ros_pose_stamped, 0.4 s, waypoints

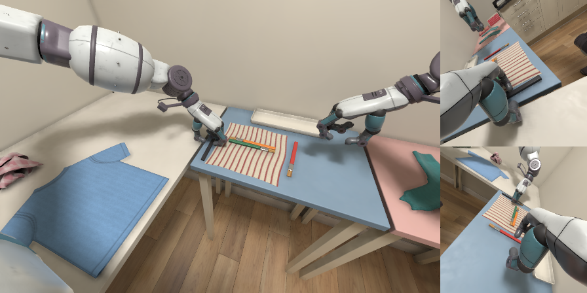R 727 -115 115, -1 1 -100, -1 100 1, 16, tips 24 33 133, 25 84 135, 9 54 93. L 658 282 -1, 0 0 -100, -13 99 0, 15, tips 24 -33 133, 26 -83 134, 9 -55 93. Base. Camera 249 36 442, 65 32 -69, 44 -90 0
right_pose: {position: {x: 0.7267, y: -0.1152, z: 0.1146}, orientation: {x: 0.005, y: -1.000, z: -0.004, w: 0.004}}
right_gripper: {position: 0.0160}
right_thumb: {thumb_x: 0.0241, thumb_y: 0.0327, thumb_z: 0.1331}
right_index: {index_x: 0.0254, index_y: 0.0840, index_z: 0.1351}
right_middle: {middle_x: 0.0087, middle_y: 0.0541, middle_z: 0.0926}
left_pose: {position: {x: 0.6583, y: 0.2816, z: -0.0015}, orientation: {x: 0.066, y: -0.998, z: 0.000, w: 0.001}}
left_gripper: {position: 0.0155}
left_thumb: {thumb_x: 0.0242, thumb_y: -0.0330, thumb_z: 0.1333}
left_index: {index_x: 0.0257, index_y: -0.0832, index_z: 0.1342}
left_middle: {middle_x: 0.0088, middle_y: -0.0545, middle_z: 0.0931}
base: {forward: 0.0000, left: 0.0000, turn_left: 0.000}

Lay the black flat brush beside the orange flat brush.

right_pose: {position: {x: 0.7272, y: -0.1150, z: 0.1141}, orientation: {x: 0.005, y: -1.000, z: -0.004, w: 0.004}}
right_gripper: {position: 0.0159}
right_thumb: {thumb_x: 0.0242, thumb_y: 0.0322, thumb_z: 0.1331}
right_index: {index_x: 0.0251, index_y: 0.0840, index_z: 0.1350}
right_middle: {middle_x: 0.0087, middle_y: 0.0542, middle_z: 0.0923}
left_pose: {position: {x: 0.6580, y: 0.2823, z: -0.0051}, orientation: {x: 0.066, y: -0.998, z: -0.001, w: 0.001}}
left_gripper: {position: 0.0119}
left_thumb: {thumb_x: 0.0242, thumb_y: -0.0372, thumb_z: 0.1338}
left_index: {index_x: 0.0258, index_y: -0.0800, index_z: 0.1358}
left_middle: {middle_x: 0.0083, middle_y: -0.0545, middle_z: 0.0931}
base: {forward: -0.0001, left: 0.0000, turn_left: 0.000}
